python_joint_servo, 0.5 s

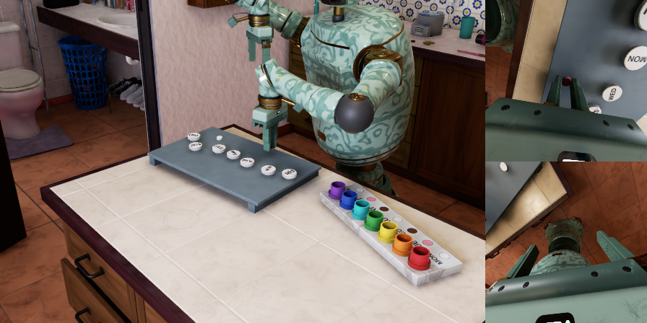R joints 137 33 -88 125 -92 110 -123, 355 -97 224, 0 0 -100, 0 -100 0, 110. L joints 99 50 -81 126 129 -117 58, 433 193 63, 0 0 -100, 84 55 -1, 17. Torso joints 205. Base. Camera 974 1478 701, -30 -84 -44, -94 34 -1
right.servo_j([2.396, 0.570, -1.532, 2.174, -1.598, 1.924, -2.148])
right.gripper.move(0.110)
left.servo_j([1.722, 0.876, -1.422, 2.191, 2.250, -2.044, 1.005])
left.gripper.move(0.017)
torso.move(0.205)
base.move(0.000, 0.000, 0.000)

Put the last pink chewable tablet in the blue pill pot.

right.servo_j([2.396, 0.571, -1.532, 2.174, -1.598, 1.924, -2.148])
left.servo_j([1.800, 1.175, -1.373, 2.260, 2.409, -2.116, 0.828])
left.gripper.move(0.016)
